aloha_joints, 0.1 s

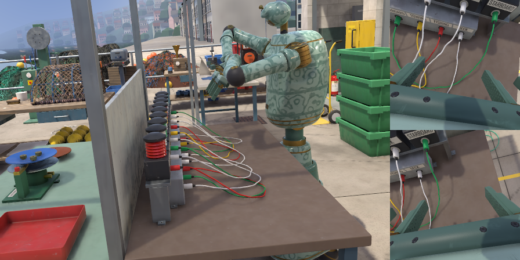R joints 128 41 -133 136 -146 74 -97, 443 -187 255, 58 0 -82, 0 -100 0, 110. L joints 82 15 -83 118 93 -130 142, 442 4 253, 57 -1 -82, 0 -100 1, 110. Torso joints 388. Base. Camera 616 1999 593, -3 -97 -25, -100 5 -7
[1.427, 0.255, -1.440, 2.057, 1.617, -2.273, 2.471, 1.00, 2.237, 0.724, -2.315, 2.376, -2.548, 1.284, -1.687, 1.00, 0.388, 0.000, 0.000, 0.000]

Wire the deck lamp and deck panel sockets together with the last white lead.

done
